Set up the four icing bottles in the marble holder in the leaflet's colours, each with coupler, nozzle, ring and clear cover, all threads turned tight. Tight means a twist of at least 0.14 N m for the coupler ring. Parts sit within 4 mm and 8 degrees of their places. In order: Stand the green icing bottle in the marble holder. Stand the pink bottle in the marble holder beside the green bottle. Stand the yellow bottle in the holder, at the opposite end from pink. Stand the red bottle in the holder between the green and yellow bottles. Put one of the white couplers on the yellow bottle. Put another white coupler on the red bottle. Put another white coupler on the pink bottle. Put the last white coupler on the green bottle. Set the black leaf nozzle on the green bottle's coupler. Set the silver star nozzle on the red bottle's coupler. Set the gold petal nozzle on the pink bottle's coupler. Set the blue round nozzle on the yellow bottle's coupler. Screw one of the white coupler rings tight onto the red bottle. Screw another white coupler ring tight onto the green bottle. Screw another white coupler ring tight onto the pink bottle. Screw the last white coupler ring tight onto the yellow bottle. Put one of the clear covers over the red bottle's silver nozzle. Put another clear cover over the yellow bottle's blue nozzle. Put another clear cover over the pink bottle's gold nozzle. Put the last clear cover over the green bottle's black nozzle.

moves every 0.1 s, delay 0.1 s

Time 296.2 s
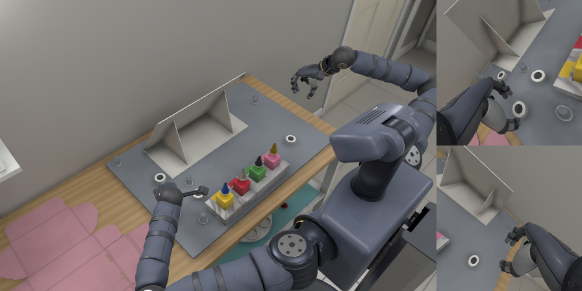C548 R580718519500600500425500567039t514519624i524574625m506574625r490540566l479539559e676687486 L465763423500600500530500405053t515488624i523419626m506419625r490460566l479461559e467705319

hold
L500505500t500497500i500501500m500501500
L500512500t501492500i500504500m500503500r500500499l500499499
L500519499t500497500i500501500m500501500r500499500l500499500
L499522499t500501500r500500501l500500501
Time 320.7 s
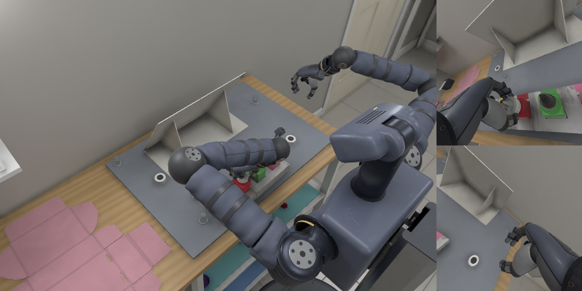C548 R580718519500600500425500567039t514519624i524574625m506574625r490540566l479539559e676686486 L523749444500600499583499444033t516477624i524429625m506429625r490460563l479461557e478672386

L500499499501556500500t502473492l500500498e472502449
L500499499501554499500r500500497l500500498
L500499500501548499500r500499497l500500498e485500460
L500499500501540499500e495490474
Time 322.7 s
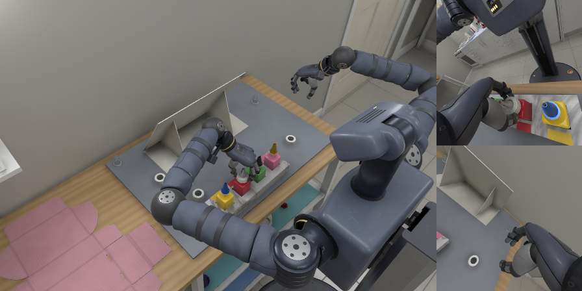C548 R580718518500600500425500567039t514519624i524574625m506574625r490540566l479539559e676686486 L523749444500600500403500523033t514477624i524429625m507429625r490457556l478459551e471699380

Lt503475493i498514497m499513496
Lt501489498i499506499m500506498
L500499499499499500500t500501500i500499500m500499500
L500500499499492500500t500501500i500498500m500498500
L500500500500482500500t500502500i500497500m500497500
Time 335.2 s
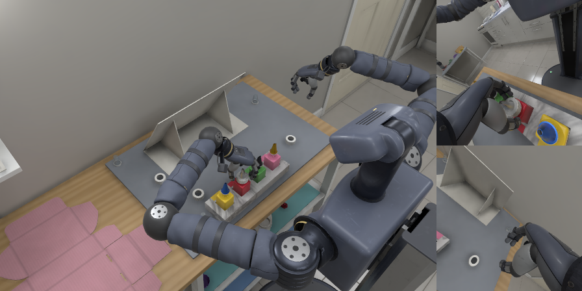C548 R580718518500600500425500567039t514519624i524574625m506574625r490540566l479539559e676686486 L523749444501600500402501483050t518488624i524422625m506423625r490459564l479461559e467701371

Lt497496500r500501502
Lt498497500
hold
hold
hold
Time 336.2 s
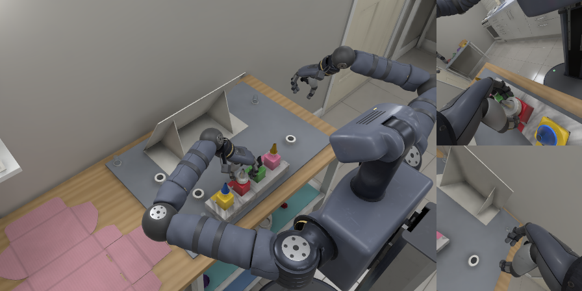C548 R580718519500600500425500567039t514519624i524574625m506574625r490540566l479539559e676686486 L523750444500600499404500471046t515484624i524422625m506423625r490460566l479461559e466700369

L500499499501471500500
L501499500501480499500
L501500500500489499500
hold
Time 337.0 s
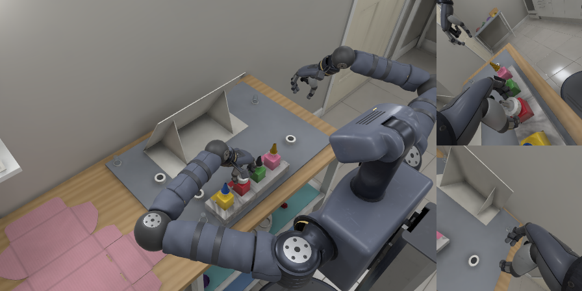C548 R580718518500600500425500567039t514519624i524574625m506574625r490540566l479539559e676686486 L523750444500600500426500433046t515484624i524423625m506423625r490460566l479461559e464695361

Lt500496500i500505500m500505500
L500500500500502501500t500496500i500505500m500505500
L500500500500508500500t500501500i500505500m501500500
L500500500500515500500i500505500
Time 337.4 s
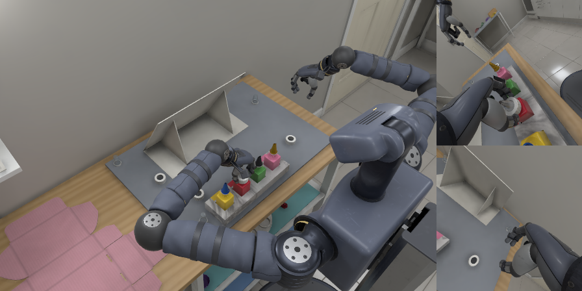C548 R580718518500600500425500567039t514519624i524574625m506574625r490540566l479539559e676686486 L523749444500600500422500437037t516481624i524429625m506428625r490460566l479461559e464696361

L499500500500525500500t500490498i499503499m500505498r500500499l500500499
L499501500500533500500t501479496i499506498m499509497r500500497l500500497
L500500500500530500500t500481496
L501500500500521500500t497481496i499510498m500509498r500500497l501500497e506501518
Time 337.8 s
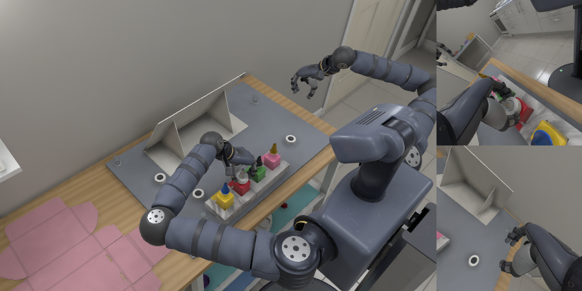C548 R580718518500600500425500567039t514519624i524574625m506574625r490540566l479539559e676686486 L523750444500600500405500469034t520478624i523428625m506429625r491460564l479460557e466700367

L501500499500511500500t494479494i499513497m500510497r500500497
Lt492476493i499514497m500510497r500500497l500500498
Lt492473492i499515496m501511496r500500497l500500498
Lt491473492r500500497l500500498
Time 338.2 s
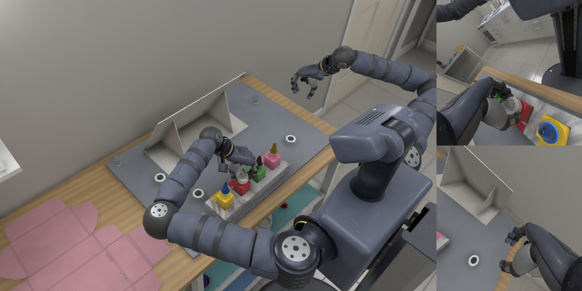C548 R580718519500600500425500567039t514519624i524574625m506574625r490540566l479539559e676687486 L523750444500600500402500482033t522478624i523428625m505431625r491460561l479460555e467700371

L500500499500502500500l500499498
L500500499500507500500t490474491r499499498l500499498
L500500499500512500500
L500500498500514500500t488474491l500499499
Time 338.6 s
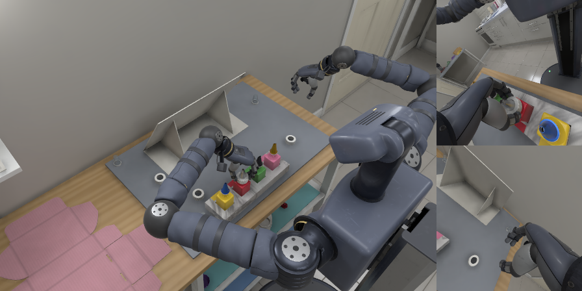C548 R580718519500600500425500567039t514519624i524574625m506574625r490540566l479539559e676687486 L523750444500600500401500488033t522477624i523428625m505431625r490460558l479459552e467700372

L501500498500514500500t486474491i500516496r500499499
hold
L500500499500504501500t484475492i499513497m501512496r500498499
hold
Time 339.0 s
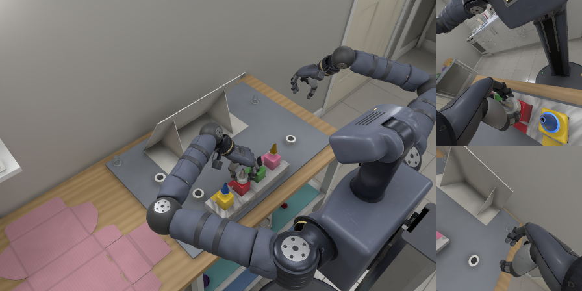C548 R580718518500600500425500567039t514519624i524574625m506574625r490540566l479539559e676687486 L523750443500600500400500501031t521477624i524431625m506430625r490459557l478459551e469701375

L500500501
Lt494481495i500509498m501510497
L500500501500502500500t496493498i500503499m500503499
Lt500501500i500499500m500499500
Lt499502500i499498500m500498500
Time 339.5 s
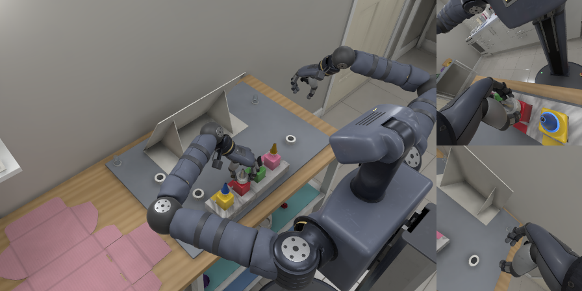C548 R580718518500600500425500567039t514519624i524574625m506574625r490540566l479539559e676687486 L523750443500600500400500502032t522477624i524431625m505430625r490458556l478459551e469701375

L500499501t498503500i500497500m500497500
L500494501500500500500t498504500i500496500m500496500
L500485500t496509500i500491500m500492500r500502503l500501501
L500472499t495508500m501493500r500502506l500502505e499484499
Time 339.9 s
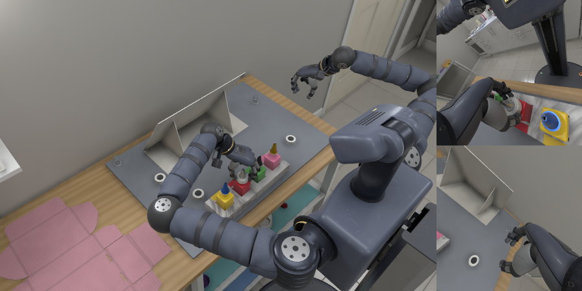C548 R580718518500600500425500567039t514519624i524574625m506574625r490540566l479539559e676687486 L523749444500600500400500503040t521481624i524427625m505426625r490458556l478459551e469701376

L498463500500498500500t496504500r500500505l500501504e500478500
L486467504500489500500t497500500r500500503
L472479508500479500500r500500502l500500502
L459491509500475500500r500500502
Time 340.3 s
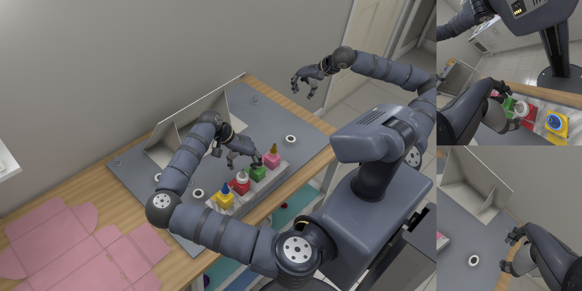C548 R581718518500600500425500567039t514519624i524574625m506574625r490540566l479539559e676686486 L521735444500600500400500496053t516488624i524420625m506419625r490459562l478460556e468694374

L450502508500475500500r500500502
L447510506500477500500r500500502l501500502e493502477
L448514505500479500500r500500502e494504480
L449517505500479500500e495507483
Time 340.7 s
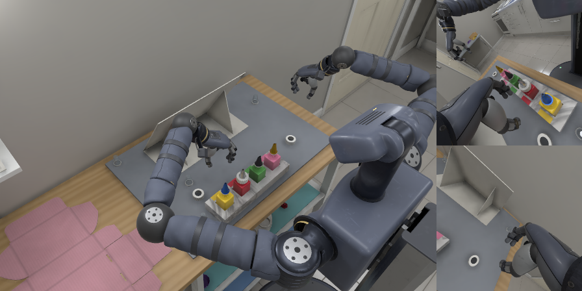C548 R580718518500600500425500567039t514519624i524574625m506574625r490540566l479539559e676685486 L497736448500600500410500456053t515487624i524419625m506419625r490459565l479460558e464694362

L450519506500478501500l500501501e496507486
L452518508500476501500e497506489
L455516510500474500500e498503492
L459516512501473500500e499502495
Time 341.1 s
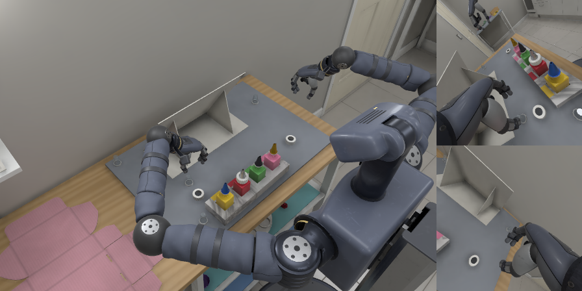C548 R580718518500600500425500567039t514519624i524574625m506574625r490540566l479539559e676686486 L476744451500600499431500428053t515487624i524419625m506419625r490459566l478461559e463697357

L462516514501472501500
L461519515500472501500
L461522517500473501500
L466525514500475501500
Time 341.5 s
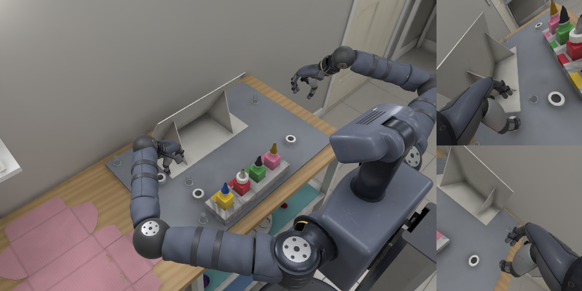C548 R580718518500600500425500567039t514519624i524574625m506574625r490540566l479539559e676686486 L460750456500600500462500407053t515487624i524419625m506419625r490459566l478461559e463698358

L474526510501479501500
L484521505501488501500
L493515502e501503504
L498508501500500500500
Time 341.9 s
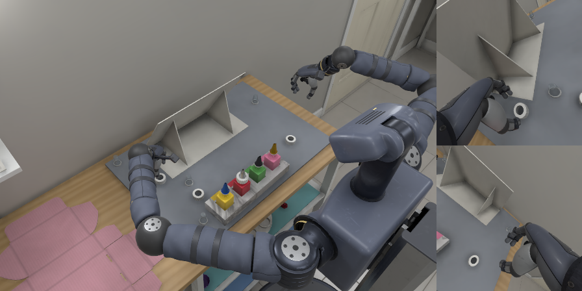C548 R580718518500600500425500567039t514519624i524574625m506574625r490540566l479539559e676686486 L448761460500600500491500400053t515487624i524419625m506419625r490459566l478461559e464701361

hold
L501500500
hold
L500501499t500499500
L500506500t500494500i500503500m500503500
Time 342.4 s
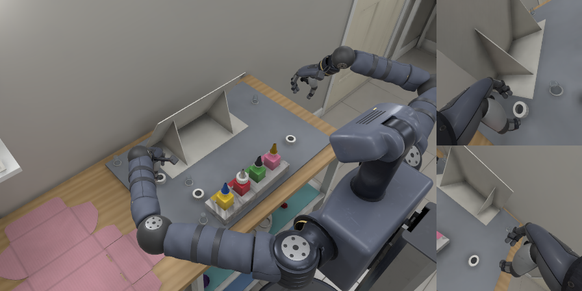C548 R580718518500600500425500567039t514519624i524574625m506574625r490540566l479539559e676686486 L448763460500600500491500400053t515487624i524419625m506419625r490459566l478461559e464701362

L500512500t500499500i500500501m500500501
L501518500t500494500i500503500m500503500r500500499
L500522500t500502500i500501500m500501500r500501500
L500519500i500501500m500500499
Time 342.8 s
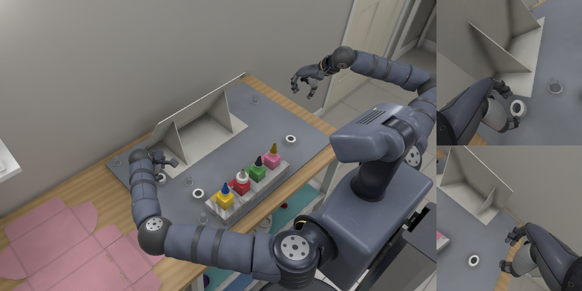C548 R580718518500600500425500567039t514519624i524574625m506574625r490540566l479539559e676686486 L448768460500600500491500400048t515484624i524421626m506421626r490459566l478461559e465704362

L500514500i500499500m500499500r500500501
L500507500
hold
L500500499
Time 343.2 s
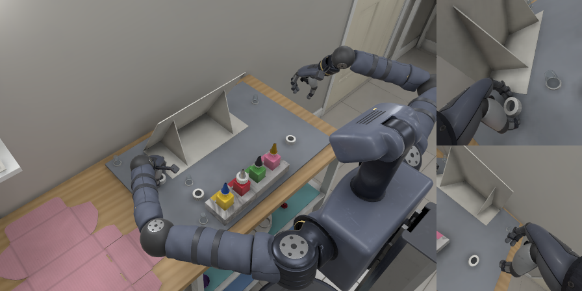C548 R580718518500600500425500567039t514519624i524574625m506574625r490540566l479539559e676686486 L448774461500600500491500400050t515486624i524421625m506421625r490460566l478461559e465708363

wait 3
Lt500495500i500505500m500505500
hold
Lt500495500i500505500m500505500
Lt500496500i500505500m500505500
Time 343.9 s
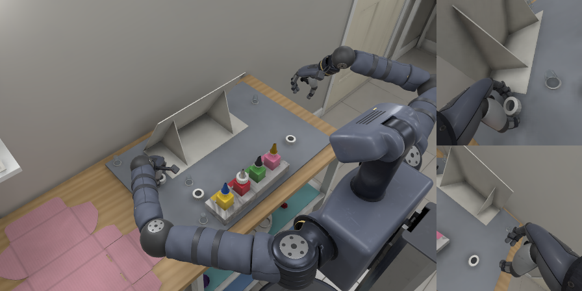C548 R580718518500600500425500567039t514519624i524574625m506574625r490540566l479539559e676686486 L448774460500600500491500400043t515482624i524425625m506425625r490460566l478461559e465708363

Lt500496500i500505500m500505500
Lt500501500i500505500m500505500
Lt500495499i500502499m500502499r500500499
Lt501483496i499506498m500506497r500500497l501499498
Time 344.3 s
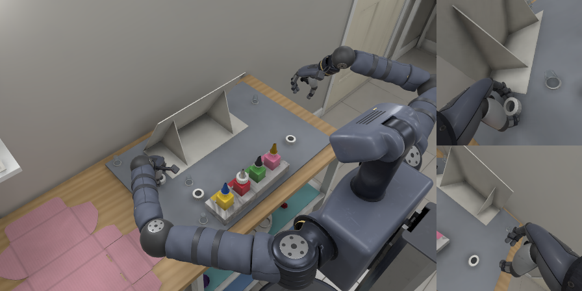C548 R580718518500600500425500567039t514519624i524574625m506574625r490540566l479539559e676686486 L448774460500600500491500400037t515481625i524429626m506429626r490460566l478461559e465708363

Lt502471492i499510497m500510496
Lt502472492i499512497m499512496r500500497l501500497
L500496500t502472492i498514497m499514495r500500497l500500498
L500490500t502473492r500500497l500500498
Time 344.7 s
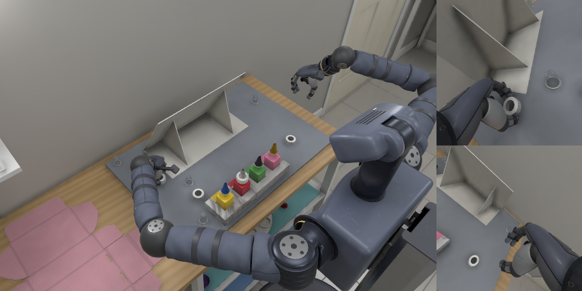C548 R580718518500600500425500567039t514519624i524574625m506574625r490540566l479539559e676686486 L448774460500600500491500400034t516478624i524430625m506429625r490460563l479461557e465708363

L505482500500495500500r500500497l500500498
L514474500500485500500r500500497l501499498e495473491
L527469499500480500500e495464489
L539470498500481500500r500499497l500499498e498466491
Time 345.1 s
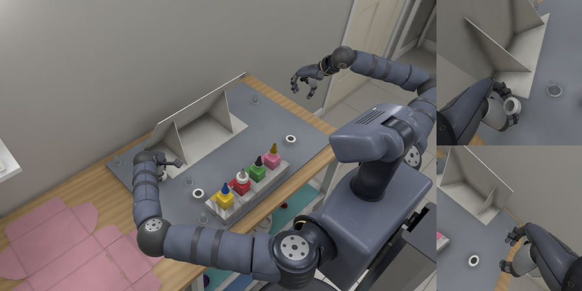C548 R580718518500600500425500567039t514519624i524574625m506574625r490540566l479539559e676687486 L450767460500600500502500400033t516478624i523430625m506429625r490460560l479460554e464701360

L547473499500482500500e501469499
L550477499500482499500
L550478499500482499500r499499499l500499499
L550479499500481499500
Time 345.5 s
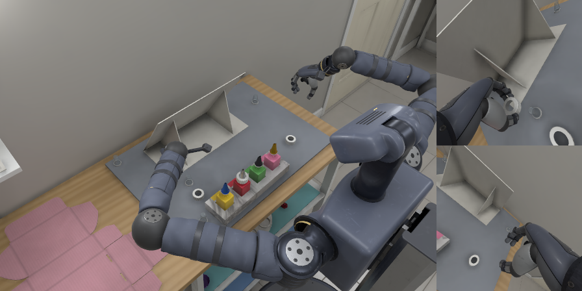C548 R580718518500600500425500567039t514519624i524574625m506574625r490540566l479539559e676686486 L469755460499600500529500404033t516478624i523430625m506429625r491459557l479459552e464688359

L551479499499480499500
L551479499499480499500t501473492r500498499l500500499
L551479499499480499500e516480535
L551479499499480500500e521478540
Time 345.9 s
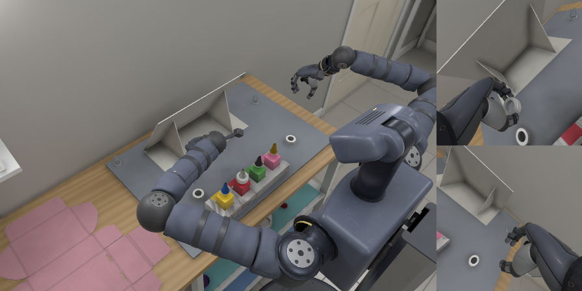C548 R580718518500600500425500567039t514519624i524574625m506574625r490540566l479539559e676686486 L491745459499600500556501417033t516478624i523430625m506429625r490458556l478458551e467682368

L551479499499479500500e525480542
L551479498499480499500e529482542
L551480498499481499500e533483541
L552481499499482499500
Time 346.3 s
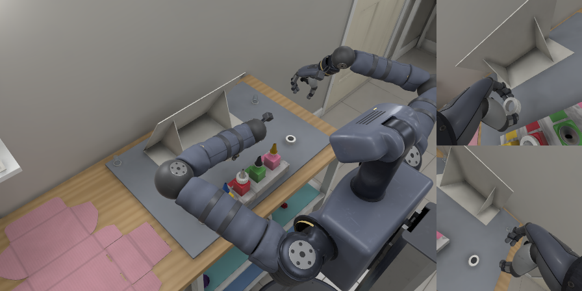C548 R580718518500600500425500567039t514519624i524574625m506574625r490540566l479539559e676686486 L516735459499600501580501440033t515478624i523430625m506429625r490457556l478458551e481671390

L550487498499481499500
L544496498499478499500e543489536
L531505499499479500500e536494528
L515510500499485500500e520503517
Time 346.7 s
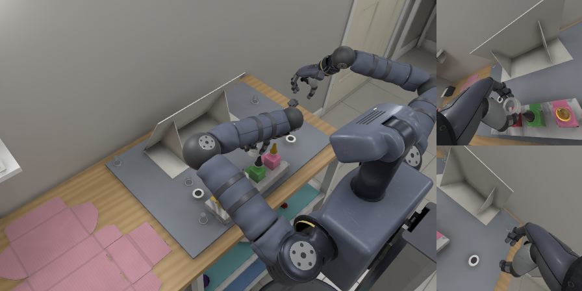C548 R580718519500600500425500567039t514519624i524574625m506574625r490540566l479539559e676686486 L536731459499600501595501468033t515478624i523430625m506429625r490457556l478458551e498667405

L504509500499491499500
hold
L499501499
hold
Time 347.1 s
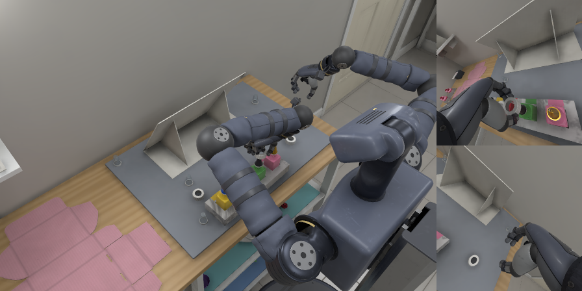C548 R580718519500600500425500567039t514519624i524574625m506574625r490540566l479539559e676686486 L538734459500600500598500479033t515478624i523430625m506429625r490457556l478458551e500669407

L501500500
hold
L500501500
L499505500501500500500
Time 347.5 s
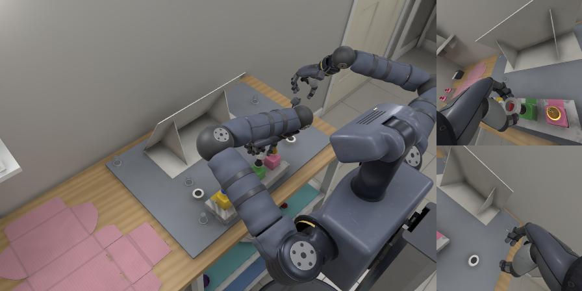C548 R580718519500600500425500567039t514519624i524574625m506574625r490540566l479539559e676686486 L538734459500600500598500479033t515478624i523430625m506429625r490457556l478458551e500669407

L499510500e495513502
L498514500501500499500e493521503
L498517501502500499500e493520502
L499517500e495521503
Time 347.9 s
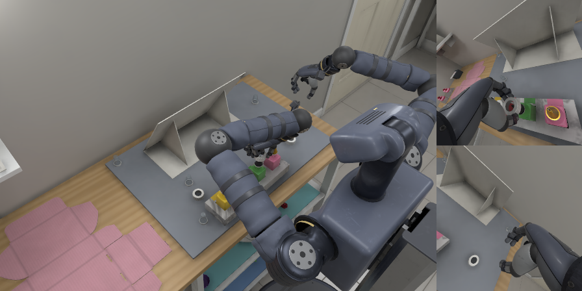C548 R580718518500600500425500567039t514519624i524574625m506574625r490540566l479539559e676686486 L538739459500600501598500478033t515478624i523430625m506429625r490457556l478458551e497676408

L500516500e495523503
L500514500e498518503
L500512500
L500510500
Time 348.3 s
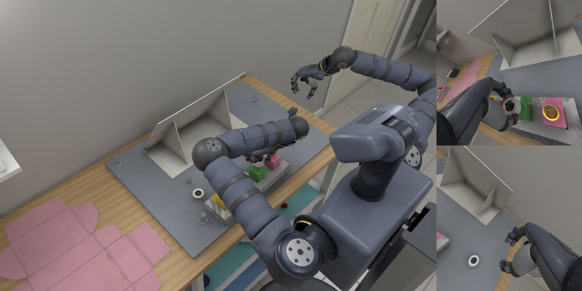C548 R580718518500600500425500567039t514519624i524574625m506574625r490540566l479539559e676686486 L538745459501600502598500478033t515478624i523430625m506429625r490457556l478458551e496683409

L500508500e499511501
Le498509500
hold
L500504500
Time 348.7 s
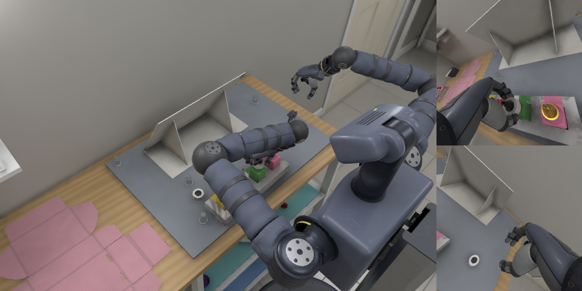C548 R580718518500600500425500567039t514519624i524574625m506574625r490540566l479539559e676686486 L538747459500600503598500478033t515478624i523430625m506430625r490457556l478458551e496686410

hold
L500503500500502500500
L500503500500510500500e497489496
L500503500499520500500m500513496e493481491
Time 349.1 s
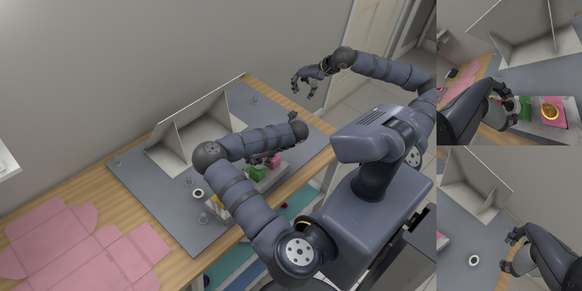C548 R580718518500600500425500567039t514519624i524574625m506574625r490540566l479539559e676686486 L538747459500600503596501472033t515478624i523430625m506430625r490457556l478458551e495684409

L500504501499534499500
L500503501500546499500
L500503500500552500500
L501503500500554500500
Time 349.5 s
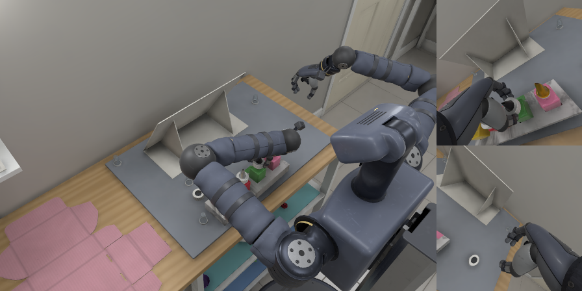C548 R580718518500600500425500567039t514519624i524574625m506574625r490540566l479539559e676686486 L538748459501600501562500422033t515478624i523430625m506430625r490457556l478458551e485680398

L501503500500554499500
L501503500501552499500e475503465
L501503500501547499500
L501503500500542500500
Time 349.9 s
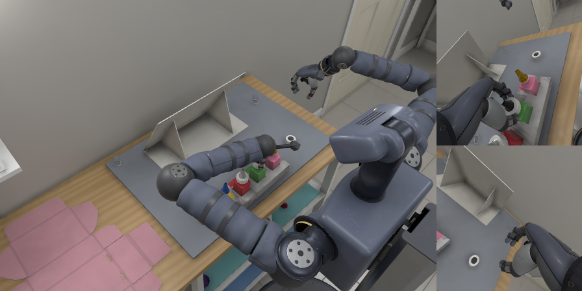C548 R580718518500600500425500567039t514519624i524574625m506574625r490540566l479539559e676686486 L538748459502600499491499400033t515478624i523430625m506430625r490457556l478458551e474681384

L501503500500538500500
L501502500501535499500
L501502500501534499500
L501503500500534499500e496533502
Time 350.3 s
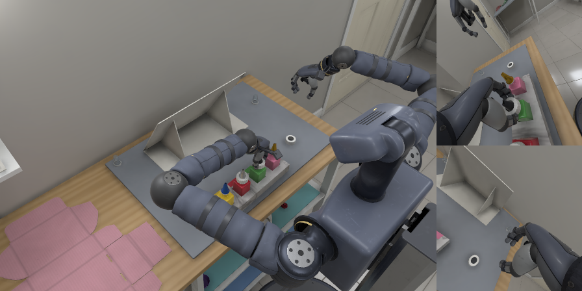C548 R580718518500600500425500567039t514519624i524574625m506574625r490540566l479539559e676686486 L538748459501600499446499416033t515478624i523430625m506430625r490457556l478458551e473682381

L500503500500536500500
L500503500500539500500
L501503500500543500500
L501503499500549500500
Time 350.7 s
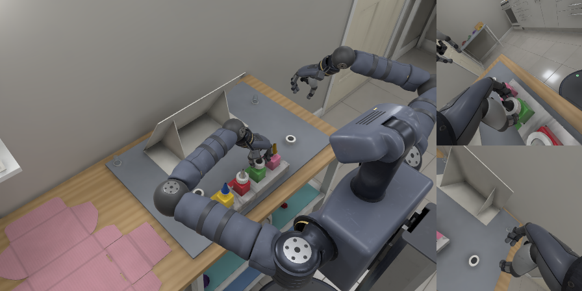C548 R580718518500600500425500567039t514519624i524574625m506574625r490540566l479539559e676686486 L538748458500600498409499458033t515478624i523430625m506430625r490457556l478458551e473694384

L501503499500552500500e525513535
L501503499499553500500
L501503499499548500500
L502503499499536500500e525501525
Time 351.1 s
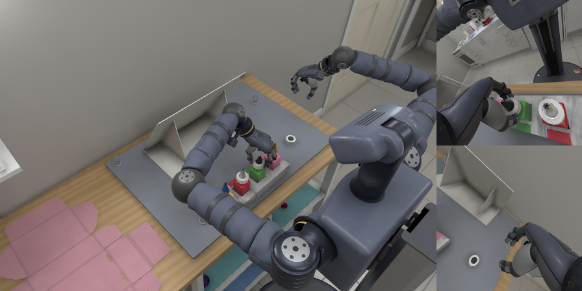C548 R580718518500600500425500567039t514519624i524574625m506574625r490540566l479539559e676687486 L538748458499600499405499532033t515478624i523430625m506430625r490457556l478458551e482701398

L501503499500523500500
hold
L501503499499503500500
L501503500
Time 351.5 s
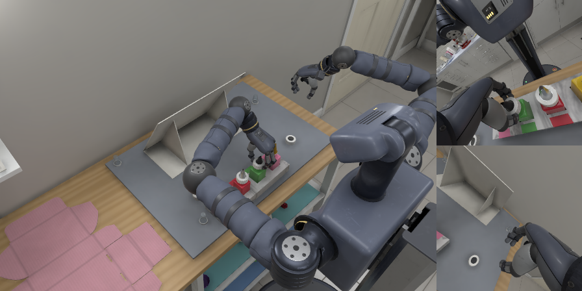C548 R580718518500600500425500567039t514519624i524574625m506574625r490540566l479539559e676686486 L538748458498600499418499557033t515478624i523430625m506430625r490457556l478458551e489701405

hold
hold
L500503500500500499500t500484496i499508498m500507498
L500503500501498499500t500499500i500501500m500501500
